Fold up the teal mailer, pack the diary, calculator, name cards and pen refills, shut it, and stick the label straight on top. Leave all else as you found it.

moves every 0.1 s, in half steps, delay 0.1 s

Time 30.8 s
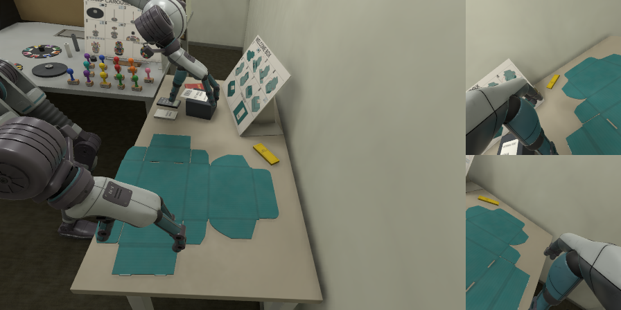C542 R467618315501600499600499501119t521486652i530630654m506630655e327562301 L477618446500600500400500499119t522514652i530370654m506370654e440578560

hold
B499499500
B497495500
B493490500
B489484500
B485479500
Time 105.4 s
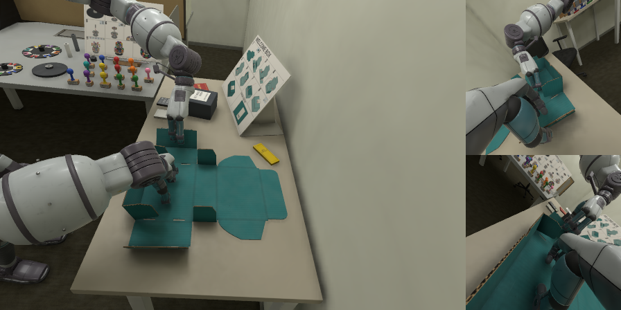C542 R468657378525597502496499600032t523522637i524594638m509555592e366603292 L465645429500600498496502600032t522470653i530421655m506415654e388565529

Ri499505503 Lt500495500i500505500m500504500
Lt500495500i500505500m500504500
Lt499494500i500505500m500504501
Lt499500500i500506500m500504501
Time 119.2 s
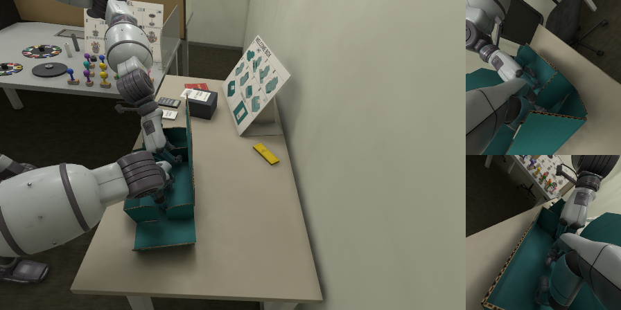C542 R467658370524597502492500600012t524535632i526580634m509554587e365601288 L466653408551583520484486598000t521453653i529435653m506436653e393566521

R489420484500488504500i500502501 Li500514494m500508497
R487416468498496512500t500498500i500503500e511456472
R490418458501508518500t500498500e509454470
R492428452503520526500
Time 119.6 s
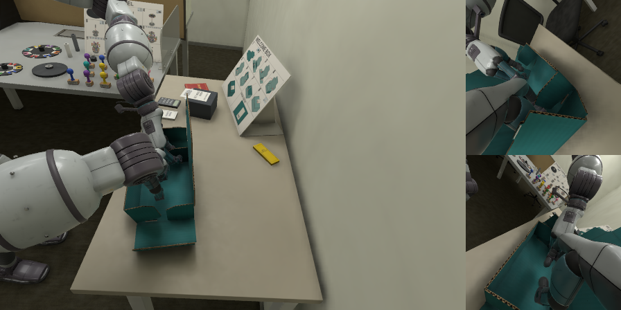C542 R464642367522598503484500599014t524534633i526583635m509554593e366595284 L466653408551584520484486598000t521453653i528435653m506436653e393566520

R496446452507534534500t500497500i499503500
R500460452507546538500i499502500
R502468452510552540500t500495500i499505500
R502468450510552540500t500498500i500501500
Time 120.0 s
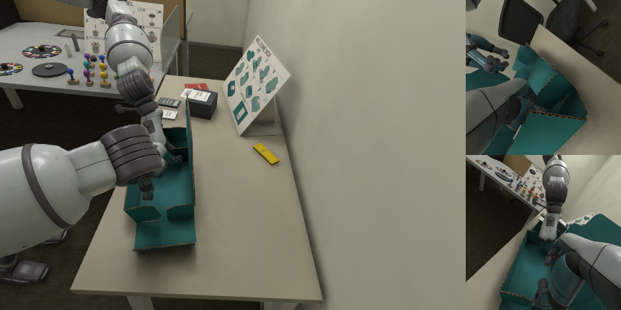C542 R462630358502600505506495600019t524531633i525586635m509554593e366589278 L466653408551584520484486598000t521453653i528435653m506436653e393566520

R500472450510552540500t500496500i499504500
R502476452509552538500t500498500i500502500
R504484452513552538500t500495501i499505501
R506490454519550535500t500498500i500501500e471494475
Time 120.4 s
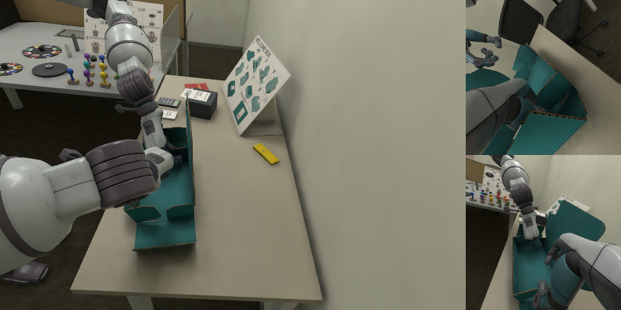C542 R461623348478596515543496590024t524527633i525590635m509554593e363586274 L466653408551584520484486598000t521453653i528435653m506436653e393566521

R508498456529548531500t500496503i499504503e461504473
R510506458535548525500t500499501i500501500
R511514462539548523500t499496506i499504505
R511516464539548523500t499497503i499502503
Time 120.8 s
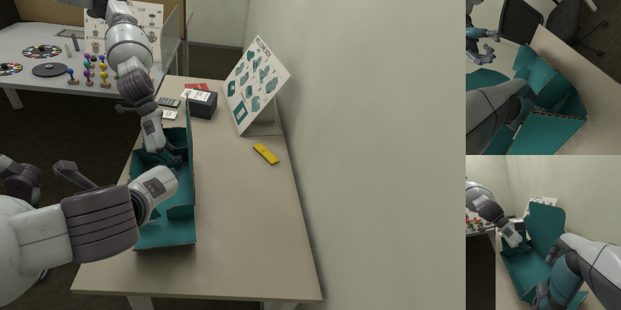C542 R462621340466584542572495569030t524524635i524593637m509554593e356586268 L466653408551584520484486598000t521453653i528435653m506436653e393566521

R509520466539548525500t497495508i498505508
R509520466539550525500t498498504i500501501
R509522466539550525500t497497506i499503505
R507520470537546521500t499494508i499505509
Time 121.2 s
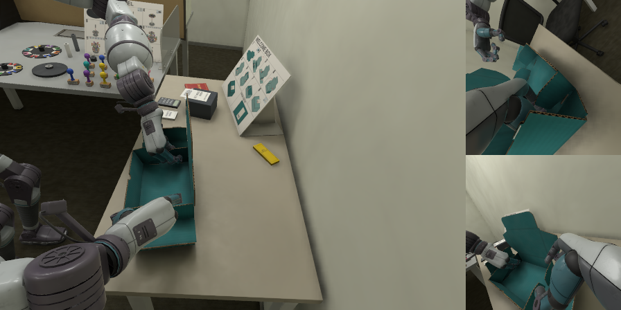C542 R465623333475560576594496534037t521519643i523597643m509554593e342594265 L466653408551584520484486598000t521453653i528435653m506436653e393566521

R505516482525530513500t501493509i499509511
Rt501492506
Rt498492503i500507502
Rt499494502i500505501
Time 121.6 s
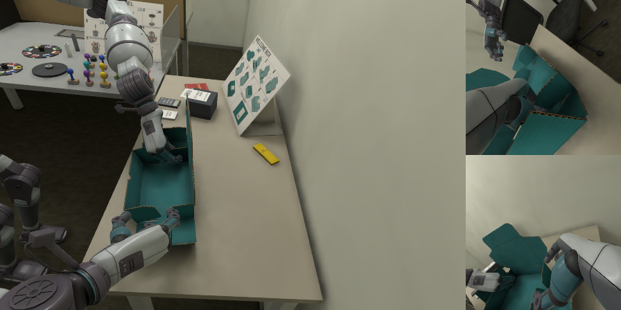C542 R466624330485547587599500517049t521511652i522607654m509554593e337596264 L466653408551584520484486598000t521453653i528435653m506436653e393566521

Rt501496501
hold
R502504500
R502506500
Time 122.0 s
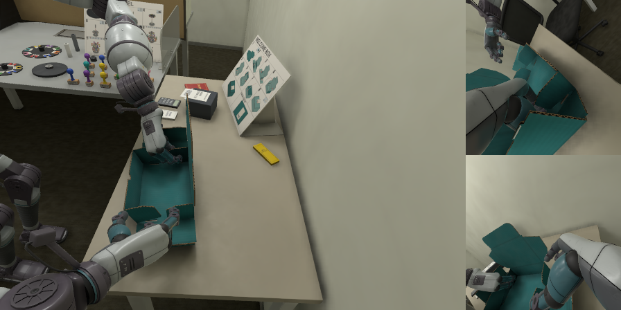C542 R466624331485547587599500517058t521505654i521612655m509554593e336596264 L466653408551584520484486598000t521453653i528435653m506436653e393566521

hold
hold
hold
Rt500498500i500503499m500500501
Rt500486499i501516495m499503513
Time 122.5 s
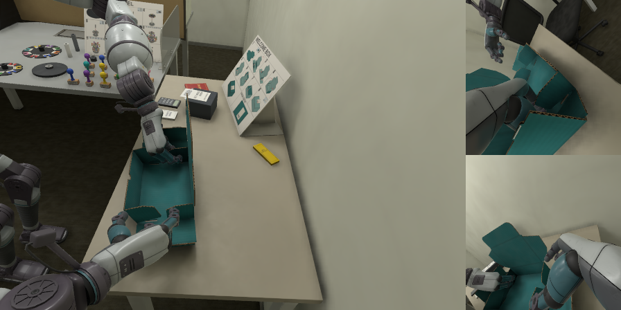C542 R466625331485547587599500517058t522505654i521612655m509554593e336596264 L466653408551584520484486598000t521453653i528435653m506436653e393566521

Rt499470493i504529489m497532540
Rt500462484i507537482m497573542
Rt502467480i507532481m498594523
Rt500480483m500572499
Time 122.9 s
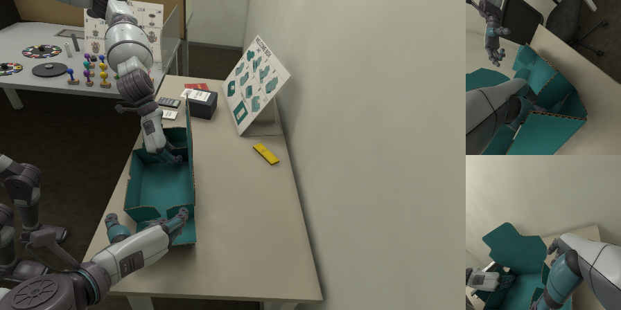C542 R466625331485547587599500517117t521476647i525640644m506586633e336596264 L466653408551584520484486598000t521453653i528435653m506436653e393566521

Rt500492491
Rt499497496m500513494
Ri500501499
Rt505503502i501501499
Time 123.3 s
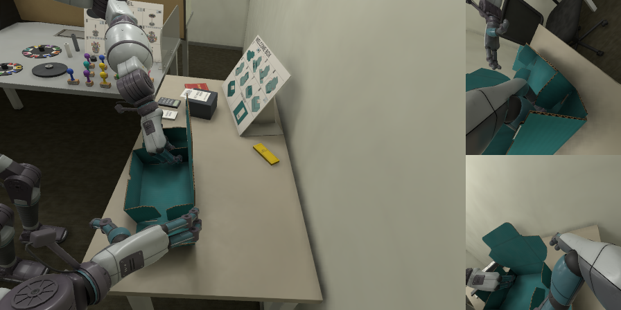C542 R466625331485547587599500517119t522456631i530659631m506658633e336596264 L466653408551584520484486598000t521453653i528435653m506436653e393566521

Rt541529513i502505498m500503501
Rt574569507i505509496m500516501
Rt576607484i506514491m501524497
Rt534624457i505509494m501522494
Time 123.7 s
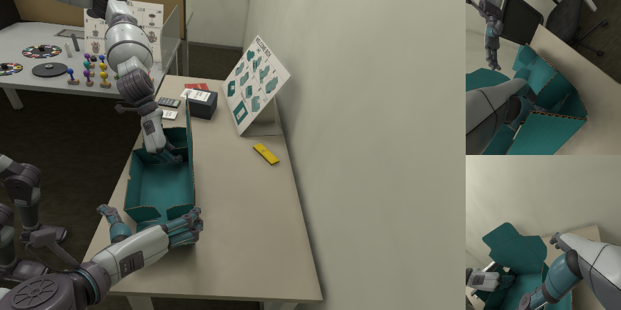C542 R466625331485547587599500517119t564484643i532665628m505667633e336596264 L466653408551584520484486598000t521453653i528435653m506436653e393566521

Rt483606451m501509497 Lt502475490i501514494
Rt466561472i501503497
Rt474524492m500502499
Rt486507500
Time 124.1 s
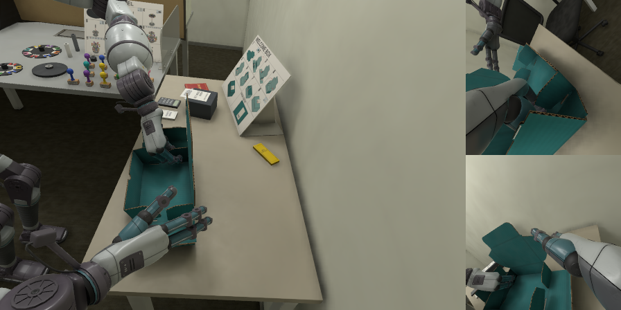C542 R466625331485547587599500517039t584622592i537676621m507687628e336596264 L466653408551584520484486598000t521453653i529435653m506436653e393566521

R500506492494488494500t491504500e512492502
R493514476483470485500
R487520462475454477500
R482524459473448475500
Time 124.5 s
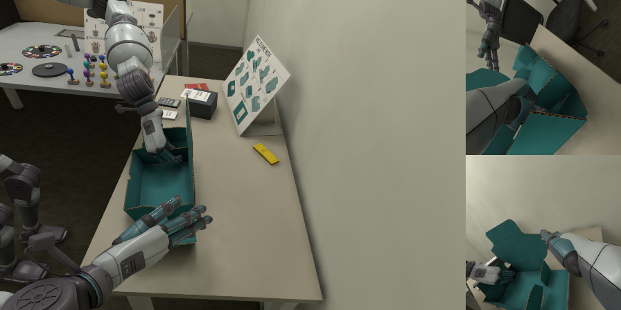C542 R465626328480552583596496526036t574627592i537677620m506690626e339595265 L466653408551584520484486598000t521453653i529435653m506436653e393566520

R484522461471446475500
R485522463471446475500
R489522468469446475500
R493522476469446475500
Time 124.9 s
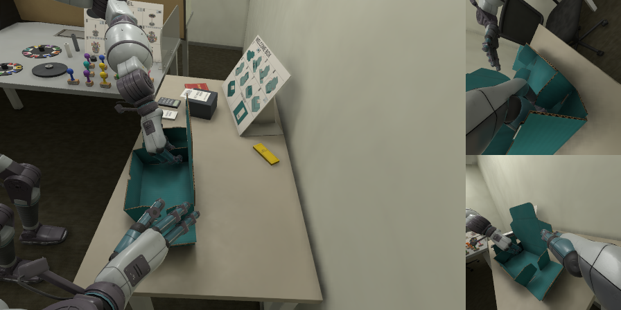C542 R460631319465571561579487560035t573628592i537677620m506690626e349593269 L466653408551584520484486598000t521453653i529435653m506436653e393566520

R501522486475446471500e553476520
R508524494485448467500
R516524501493450462500
R522524511496450458500
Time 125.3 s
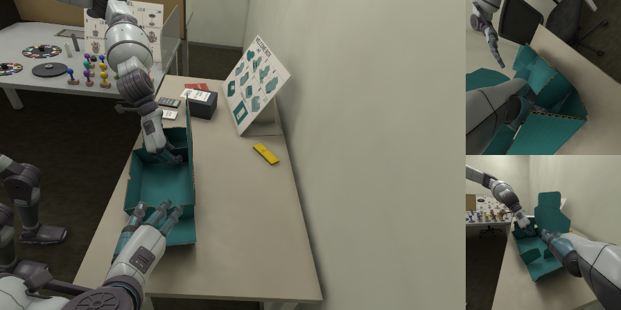C542 R460636315465587535549485586035t573628592i537677619m506690626e359589273 L466653408551584520484486598000t521453653i529435653m506436653e393566520

R529522519496450458500
R531524523496450458500
R531526527496452460500
R527530533497454464500
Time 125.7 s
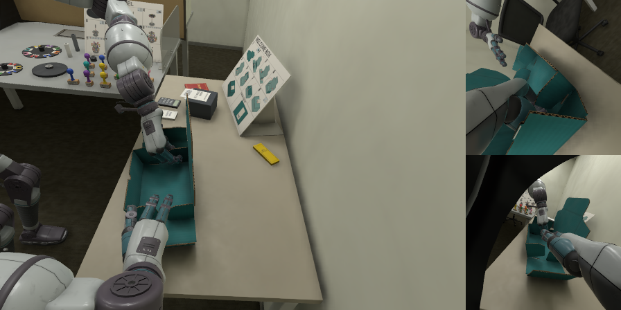C542 R465641317483595524510477597035t573628592i537677619m506690626e367590280 L466653408551584520484486598000t521453653i529435653m506436653e393566520

R518536545497466472500
R503548566e505520520
R494546562500496498500e495522514
R497524536
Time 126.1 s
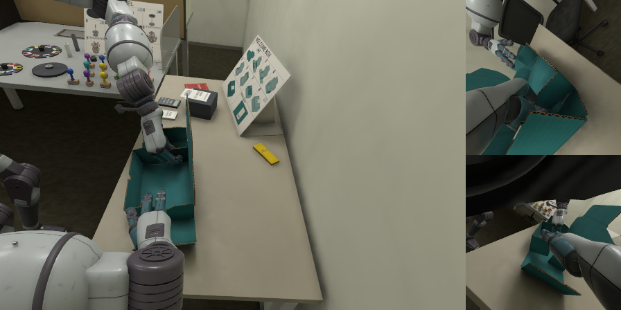C542 R469649327496598521483479596035t573628592i537677619m506690626e371592286 L466653408551584520484486598000t521453653i529435653m506436653e393566520

R500506508500500500500
hold
hold
R494514492
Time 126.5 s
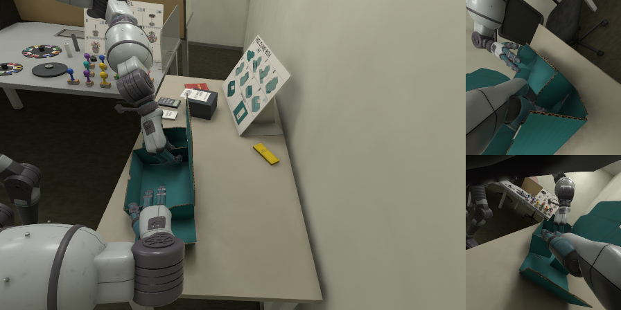C542 R468652331496598520482479596035t573628592i537677619m506690626e371594287 L466653408551584520484486598000t521453653i529435653m506436653e393566520

R489526484
R491532486
R502526494
R510520502
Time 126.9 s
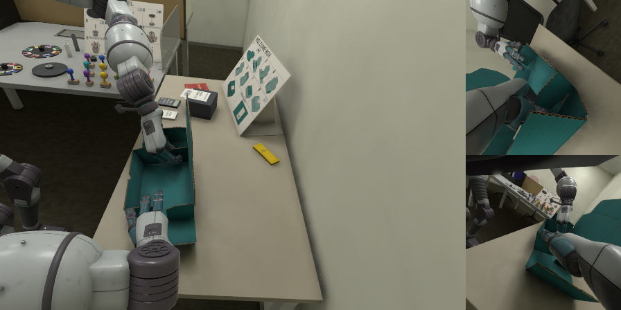C542 R466655329496598521483479596035t573628592i537677619m506690626e369595286 L466653408551584520484486598000t521453653i529435653m506436653e393566521

R516516503i500500501
R520516505
R520516505i501499501
R518518503i502499501
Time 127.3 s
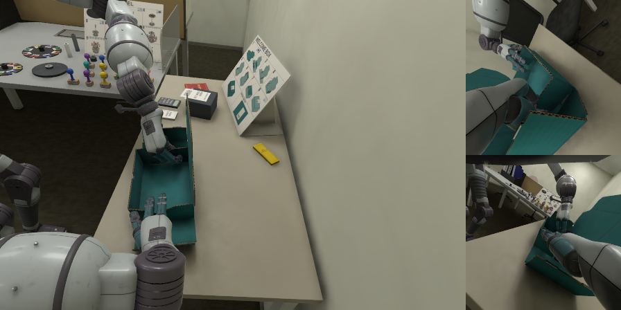C542 R469658329496598521483478596036t573628592i537679618m506690626e372595290 L466653408551584520484486598000t521453653i529435653m506436653e393566520

R518518503
R516518503i501499502
R514520501m500501498
R510524500i501498502m498501498
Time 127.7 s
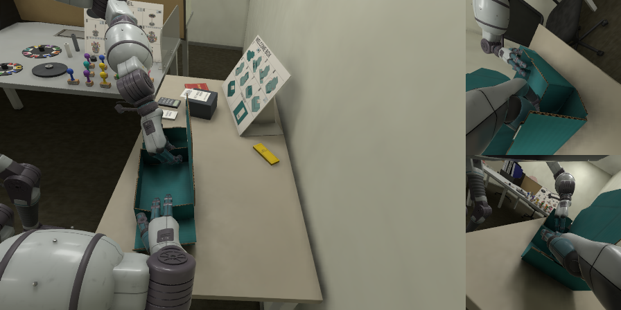C542 R472660330496597522483478596037t573628592i538679618m508691625e376595294 L466653408551584520484486598000t521453653i529435653m506436653e393566520

R506528500i501498502m497500499
R504520500i501499501m497497504
Ri501498502m496497504 Lt502476491m501509496
Rt499501500i501497503
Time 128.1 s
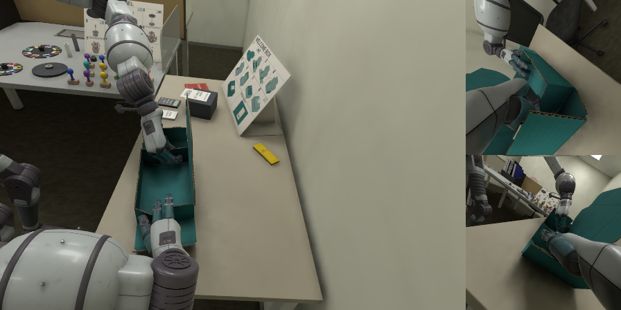C542 R473662330496597523482477596038t573628592i538679618m508694620e378595296 L466653408551583520484486598000t521453653i529435653m506436653e393566520

Rm496495506
R502516500m496495506
R502520502496502502500i501499501m495495507
R502524502498502502500t500500499m495495506
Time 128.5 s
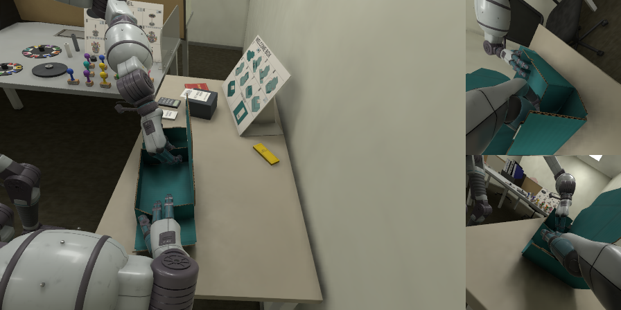C542 R473663330497597523482476595036t573628592i538676620m508693621e378595297 L466653408551583520484486598000t521453653i529435653m506436653e393566520

R502526504500502502500m495494508
R502528504500504502500t499500500m495492509
R502530504498504504500m495492509
R502532504498502504500m495491510
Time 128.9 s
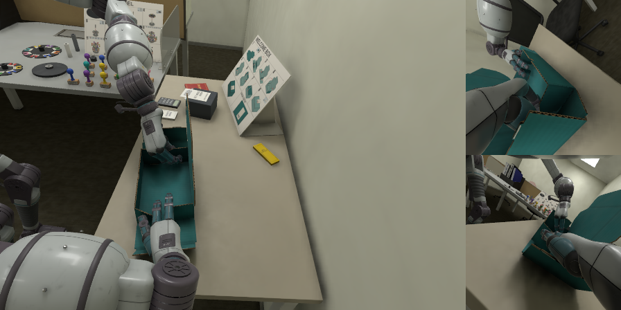C542 R473663331496596529482471594037t573628591i537676620m507693621e379595298 L466653408551583520484486598000t521453653i529435653m506436653e393566520

R502534504498502504500i501498502
R502536504496504504500t498501501m495492509
R502534502494504502500i501498503m495493508
Ri502497504
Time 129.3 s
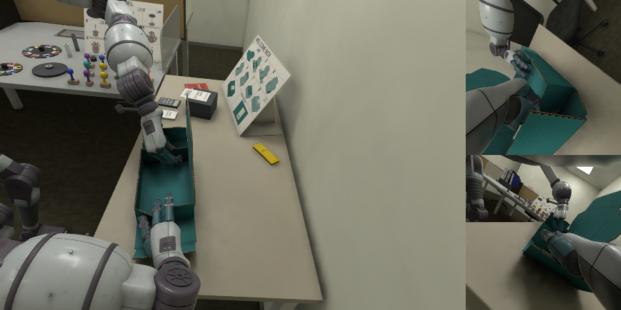C542 R473665332495594534482466592036t573628591i537677619m507691623e381595302 L466653408551583520484486598000t521453653i529435653m506436653e393566520

Ri502497504m495494508
Ri502498503
Rm494492510
Ri502498503m494489513
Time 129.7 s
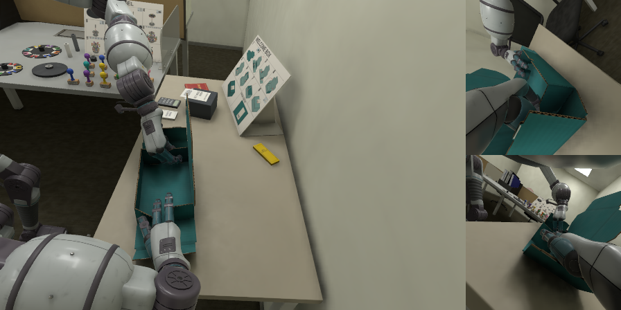C542 R473665333495593535481464592038t574628592i537677619m507693621e381595302 L466653408551583520484486598000t521453653i529435653m506436653e393566520

Rt496501500m494488514
R502532500486504505500i502498503m494487515
R502534498482502511500t495502500i502497503
R502534496481500515500i502496504
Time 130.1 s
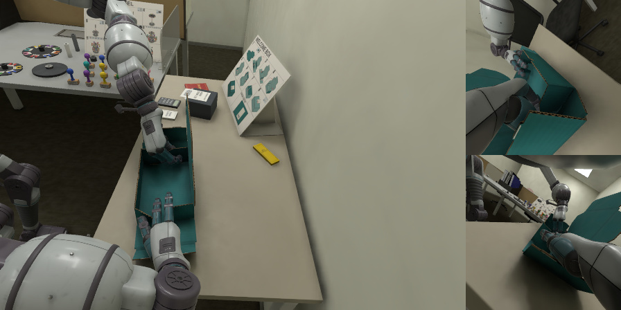C542 R473664333495593536481464591038t574627592i537678619m506693622e381595302 L466653408551583520484486598000t521453653i529435653m506436653e393566520

R500536496479500517500t495503499i502496504
R502536496479502517500i502499501
Rt497502499i501500499m494485516 L502512502
R502536498i501501499m494484518 L502508500
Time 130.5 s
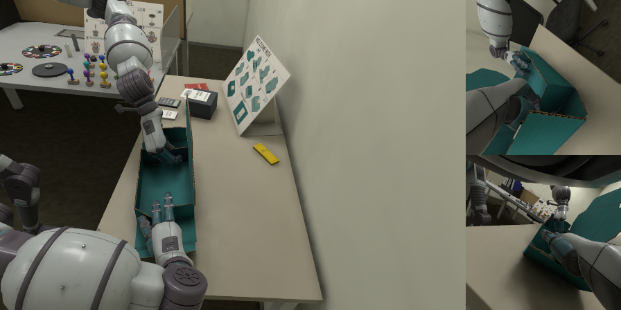C542 R472664332488594533480466592037t573628592i539675622m507694620e386592306 L466653408551583520484486598000t521453653i529435653m506436653e393566520

R502536498i500501498m494482519 L502504498
Rt496502500i500501499m494481520 L502500496t503476491
Rt497501500i499501499m494480521
Ri499500500m494480520 L504502498
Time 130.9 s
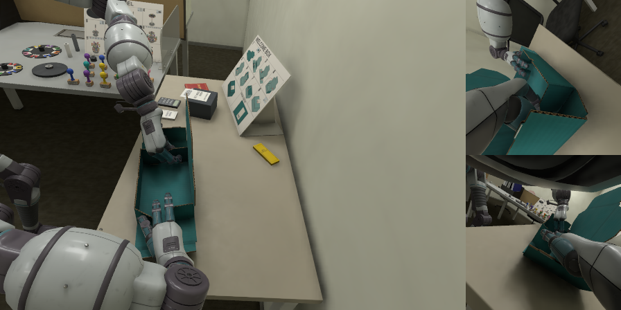C542 R472664332488594532480466592036t573628591i539676620m507692622e386592306 L465652408551584521484486598000t521453653i529435653m506436653e393566520

Ri499500500m494480520
Rt495501500
Rm494481519
hold
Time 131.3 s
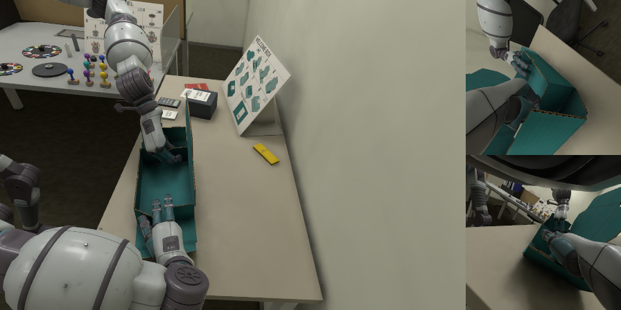C542 R472664332488594532480466592035t573628592i537677620m507690625e386592306 L465652407551584521484486598000t521453653i529435653m506436653e393566520

Ri501501500
Rt498501500 Lt502482494i500510496m500507497
Rm493481518 Lt500495498i500503499m500502499
Ri501498503 Lt500501500i500499500m500499500
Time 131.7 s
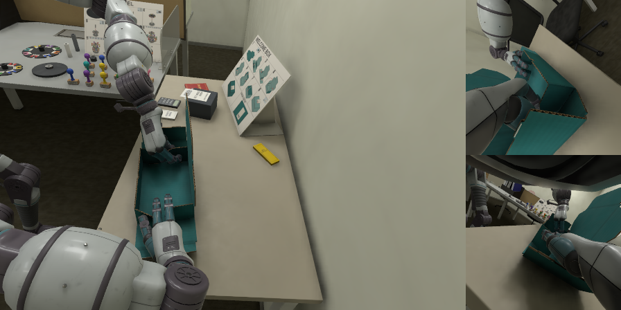C542 R472664332488594533480466592036t571628592i537679618m507689626e386592306 L465652407551584521484486598000t521453653i529435653m506436653e393566520

Rt495502499i501496504
Li500499500m500499500
Rt495502499i501499501 Lt500500499i500499500m500499500
Rt495503499i501501499m493484516 Lt500503500i500497500m500497500
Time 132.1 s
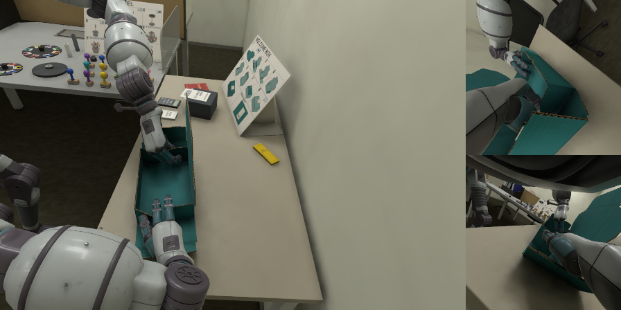C542 R472664332488594532480466592034t571628592i537676621m507688627e386592306 L465652407551584521484486598001t521456653i529433654m506435654e393566520

Ri501501499 Lt500507500i500492500m500490500
Rt497502499i501500499m493484516 Lt501510500i500489500m500486500
Rt498501500 Lt501511500i500487501m500486501
Rt496502500 Lt500509500i501490501m500490501
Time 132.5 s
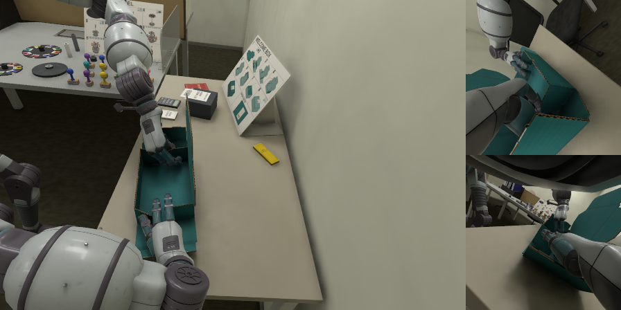C542 R472664332488594532480466592035t571629591i538678619m507691625e386592306 L465652407550584521483486598016t521462653i529426654m506425654e393566520

Ri501499501 Lt500507501
Ri501500501 Lt500505500
Rt498500500m494481518
Ri500499501
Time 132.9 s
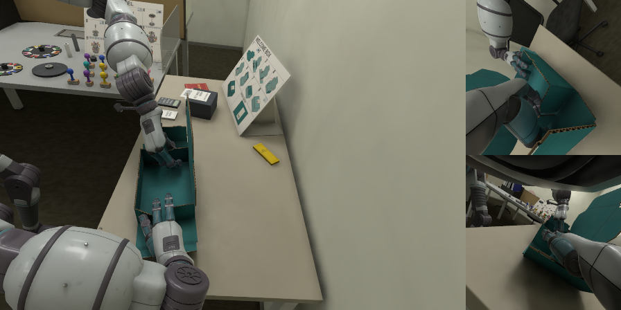C542 R472664332488594532480466592035t571629591i538678619m506691625e386592306 L465652407550584521483486598035t521471653i530416655m506416655e393566520

Rt499500500i500498502m494481518
R502540496482504509500t497501500 Lt501500501
hold
Rt497501501i501499501m495484515 Lt501499501
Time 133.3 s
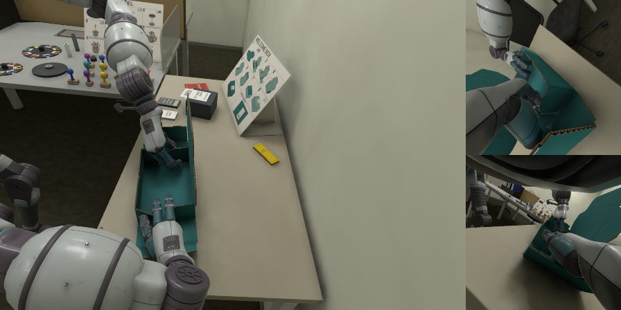C542 R472664332488594532480466592034t571628591i537677619m506688627e386592306 L465652407550584521483486598036t521472653i530416655m506415655e393566520

Rt497501501 Lt501499500
Rt498501501m495485515 Lt501499500
Rt500500501i501499501m495486514 L506508500t501499500
Ri501499502 L508510500
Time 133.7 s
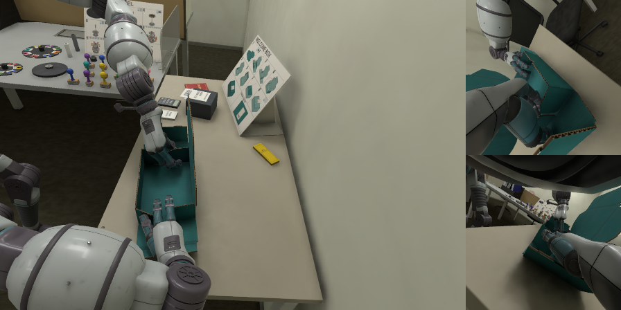C542 R472664332487594532480466592033t571629592i537677620m506688627e387591307 L465652407550584521483486598035t521471654i530416655m506415655e393566520

Rt497501500m495485515 Lt501499500
Rt500500499i501500501
hold
Ri501499501 Lt500499499
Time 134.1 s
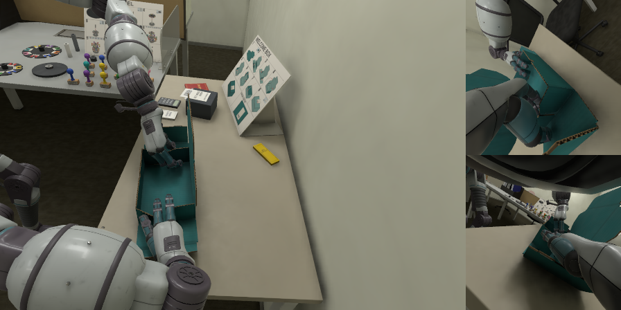C542 R472664332487594532480466592035t571628592i537678620m506689626e387591307 L466652408550584521483486598034t522470654i530416655m506415655e393566520

Rt499501500i501497503
Rt498501500 L502484498
Ri501500499 L498452496
Rt499501500i501501499m495485515 L494426496e505456516
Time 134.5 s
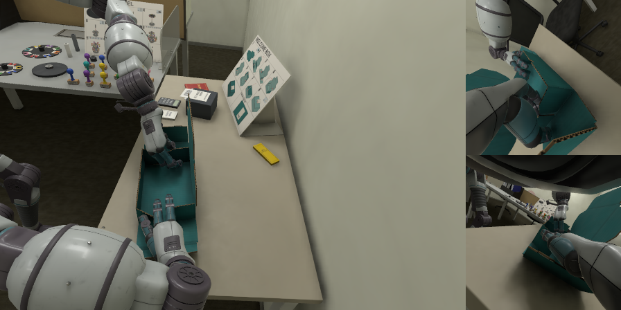C542 R473664332487594532480466592034t572628592i538676621m506689626e387591307 L465651408550584521484486598033t522469653i530416655m506415655e393566520

Ri501501499 L492422496t500500501i500499500e505452516
L490430498496496504500e501458518
Rt497501500m495486515 L490440502492492508500t500501500i500498500m500499500
Rt498501500 L490452506486486513500t500501500
